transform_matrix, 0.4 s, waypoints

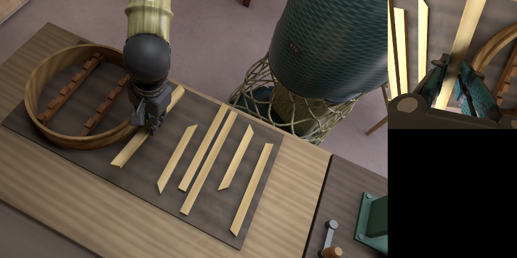R 701 13 123, 0 1 -100, 41 -91 0, 21. Camera 860 334 768, -33 -34 -88, -83 54 10
matrix: 0.913 0.408 0.003 0.701 0.408 -0.913 0.006 0.013 0.005 -0.004 -1.000 0.123; gripper: 0.021

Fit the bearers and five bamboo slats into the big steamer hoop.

matrix: 0.999 -0.033 -0.001 0.740 -0.033 -0.999 -0.002 -0.042 -0.001 0.002 -1.000 0.122; gripper: 0.000
